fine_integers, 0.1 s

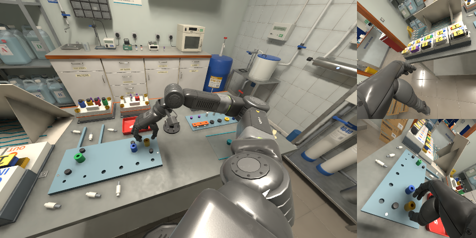R 399 -238 68, 2 3 -100, 61 79 4, 37, tips 15 21 124, 24 72 125, 7 73 125, -10 40 66, -21 39 60. L 260 523 330, 0 0 -100, -100 0 0, 96, tips 15 12 123, 21 -106 124, 4 -106 125, -13 -107 122, -28 -104 102. Base. Head -48 38. Camera 99 -64 474, 46 -59 -66, -74 -67 8
39908,-23805,6785,10032,29633,543,3692,1482,2084,12396,2395,7240,12501,659,7312,12510,-1002,3985,6595,-2137,3903,5951,25991,52260,32959,22201,-22172,-25,9600,1506,1200,12308,2108,-10566,12423,400,-10619,12530,-1253,-10691,12154,-2813,-10437,10222,0,0,0,-8407,6554

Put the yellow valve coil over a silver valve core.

39929,-23837,6783,10047,29637,545,3716,1494,2062,12397,2393,7246,12499,656,7318,12506,-1008,3982,6580,-2111,3896,5958,25961,52278,32956,22195,-22166,-41,9600,1506,1200,12308,2108,-10565,12424,400,-10618,12530,-1253,-10691,12154,-2813,-10437,10222,-4,1,-1,-8404,6553
